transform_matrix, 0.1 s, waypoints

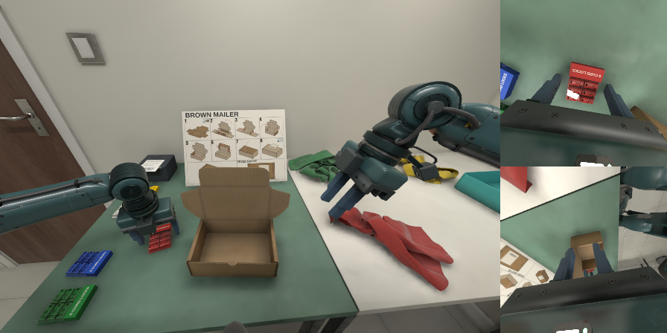R 358 -194 181, 3 37 -93, -100 8 -1, 34. L 436 225 17, 13 4 -99, 29 -96 -1, 80. Base. Camera 119 -7 427, 85 -6 -52, -8 -100 0
right matrix: -0.071 -0.997 0.035 0.358 -0.926 0.079 0.368 -0.194 -0.370 -0.006 -0.929 0.181; gripper: 0.034
left matrix: 0.949 0.285 0.132 0.436 0.282 -0.958 0.045 0.225 0.139 -0.005 -0.990 0.017; gripper: 0.080
base: 0.000 0.000 0.000

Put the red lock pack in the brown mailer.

right matrix: -0.067 -0.997 0.033 0.359 -0.928 0.074 0.366 -0.194 -0.368 -0.006 -0.930 0.181
left matrix: 0.949 0.287 0.131 0.436 0.283 -0.958 0.045 0.225 0.139 -0.005 -0.990 0.017; gripper: 0.051
